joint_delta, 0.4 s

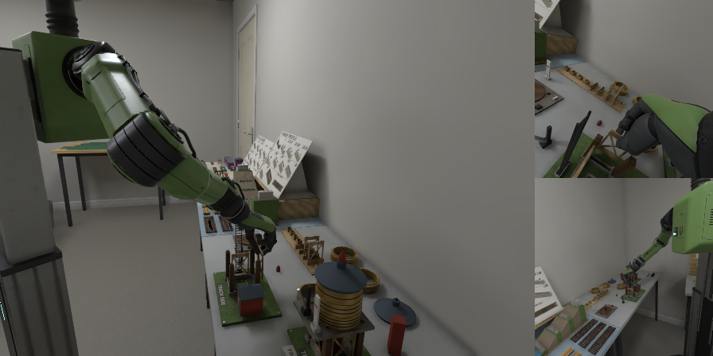R joints -43 64 118 -47 90, 334 -415 115, 11 3 -99, 85 -53 8, 0, tips 15 39 124, 23 54 125, 6 54 125, -10 38 59. Torso joints 830. Base. Camera -235 -897 524, 75 61 -26, 64 -77 3

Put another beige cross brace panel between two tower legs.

R495478511484486500t501510496i499496499m500495498r500501499 B500500500
